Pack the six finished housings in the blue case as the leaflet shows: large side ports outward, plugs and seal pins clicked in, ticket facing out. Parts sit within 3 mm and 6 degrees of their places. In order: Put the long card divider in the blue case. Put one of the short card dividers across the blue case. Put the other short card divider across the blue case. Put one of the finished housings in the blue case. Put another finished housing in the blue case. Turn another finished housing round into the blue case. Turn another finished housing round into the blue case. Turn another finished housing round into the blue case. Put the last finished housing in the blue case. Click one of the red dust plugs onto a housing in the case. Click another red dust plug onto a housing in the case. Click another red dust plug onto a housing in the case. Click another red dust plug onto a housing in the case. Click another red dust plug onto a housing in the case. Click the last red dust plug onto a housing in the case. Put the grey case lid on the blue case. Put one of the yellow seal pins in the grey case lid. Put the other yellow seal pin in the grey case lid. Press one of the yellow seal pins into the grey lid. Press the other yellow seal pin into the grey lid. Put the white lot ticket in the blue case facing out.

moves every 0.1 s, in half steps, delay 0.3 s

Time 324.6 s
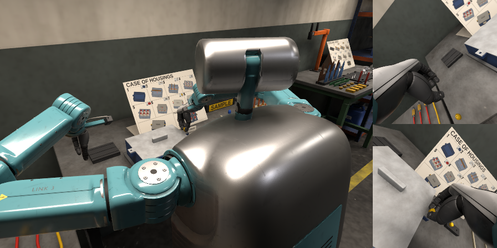C528 R499623476500600500444500583007t515535624i521557625m504557625e584577479 L418608406499600501556501417026t515474624i521433625m504433625e413574316

R500500500t500499500i500501500 L470486454500482500500
R500490500t500498500i500502500m500502500 L467484446500480500500
R502478504500498500500t500501500i500501500m500501500 L467482446500482500500
R511466517500492500500t500497500i500503500m500504500 L474486459497486499500
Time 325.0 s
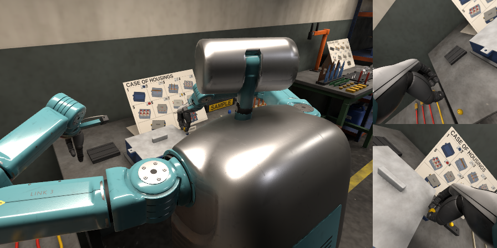C528 R500623476500600500444500583009t515534624i522558625m504558624e584577479 L415606400500600500563500422026t515474624i521433625m504433625e414574312

R523464534500486500500t500494500i500508500m500507500 L482492473497490499500
R537478558500476500500m500507500 L491496489
R547498574500468500500e581504491 L497498497500498500500
R552514580500466500500t500498500m500502501e579508487 L500500500
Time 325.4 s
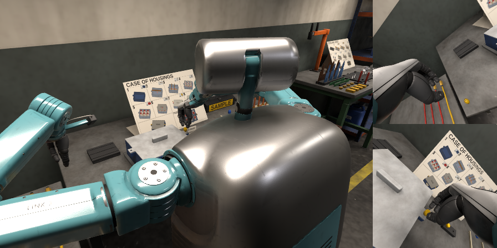C528 R501618478500600500441500580013t515532624i522560625m504561625e585575479 L409603391501600500571499430026t515474624i521433625m504433625e417575304

R553522582501466502500
R552530580500464500500
R551536578500466500500
R542542567500470500500
